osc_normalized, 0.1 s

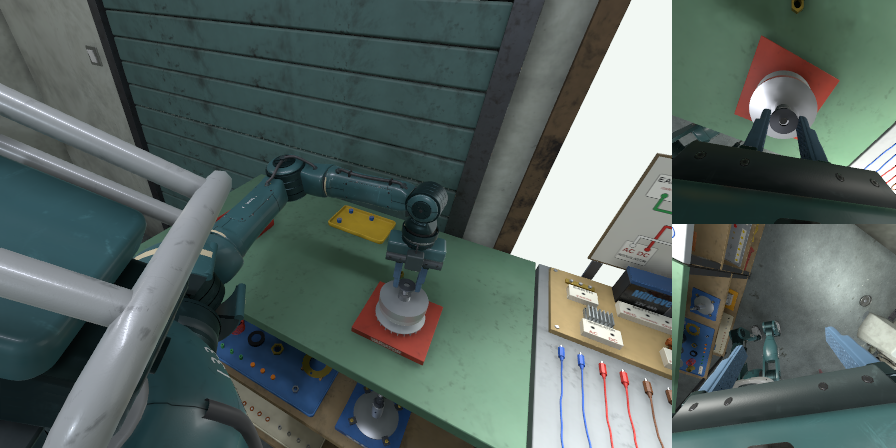R 384 -318 322, 0 0 -100, 0 -100 0, 110. L 466 301 127, 0 0 -100, 90 -43 0, 37. Base. Camera 202 -155 633, 17 80 -58, 98 -18 4

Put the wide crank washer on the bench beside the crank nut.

[0.000, 0.000, 0.000, 0.000, 0.000, 0.000, -1.00, 0.032, 0.094, 0.029, 0.001, -0.001, 0.030, 1.00, 0.000, 0.000, 0.000]
